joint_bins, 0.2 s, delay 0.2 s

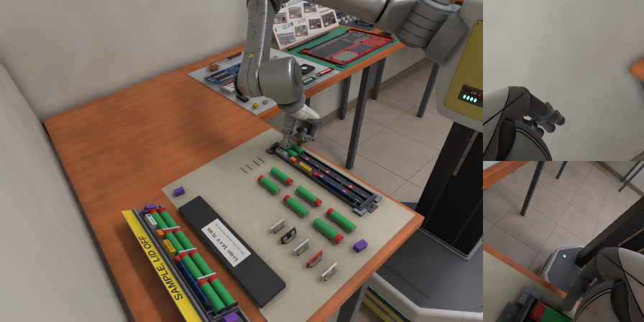R joints 101 76 -115 107 -59 78 40, 467 -308 19, 24 -2 -97, -97 7 -24, 11, tips 17 32 123, 18 71 124, 7 47 73, -11 44 65. L joints 78 72 -36 114 79 -99 56, 624 298 307, 0 0 -100, -100 0 0, 104, tips 9 10 133, 25 -112 135, 6 -113 135, -11 -113 131. Torso joints 601. Base. Camera 930 140 530, -41 -64 -65, -79 61 -10

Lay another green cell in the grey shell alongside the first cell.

132 131 130 129 130 133 129 24 128 130 128 128 127 128 128 128 133 128 127 132 128 128 128 128 128 128 128 255 128 128 128 128 128 128 128 128 128 128 128 128 128 128 128 128
